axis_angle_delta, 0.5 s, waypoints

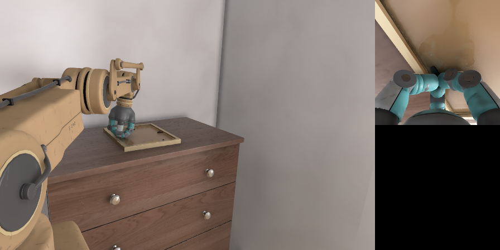R 444 657 23, -18 1 -98, 54 -84 -10, 0, tips 0 -10 109, 10 6 111, -9 5 109. Camera 72 -307 340, 57 78 -25, 81 -58 5

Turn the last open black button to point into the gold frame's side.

position: 0.0 0.0 -0.1; rotation: 0.14 -0.06 0.99 21.7; gripper: 0.0; thumb: 0.0 1.0 -1.0; index: -1.5 -0.8 -1.9; middle: 1.3 -0.7 -1.7
